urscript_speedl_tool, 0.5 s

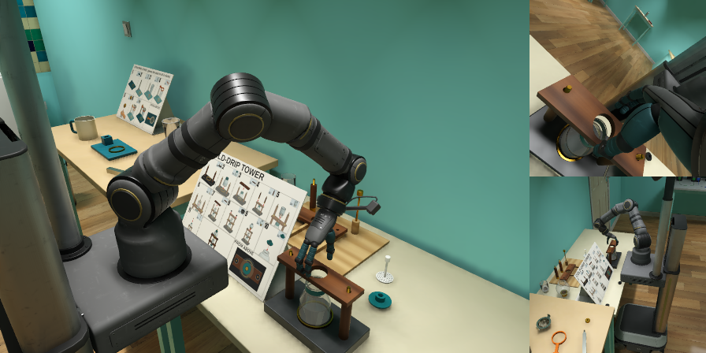R 108 527 651, 2 100 -3, -73 0 -68, 64, tips 13 -1 105, 18 76 106, 3 76 105. Base. Camera 708, -1 44 90, 100 1 0

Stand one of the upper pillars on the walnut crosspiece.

speedl(in_tool([-0.020, -0.031, -0.105, 0.10, 0.71, -0.75]), a=5)
rq_move(26)
set_thumb([0.000, 0.003, 0.000])
set_index([0.000, 0.000, 0.000])
set_middle([0.000, 0.000, 0.000])
set_base([0.000, 0.000, 0.000])
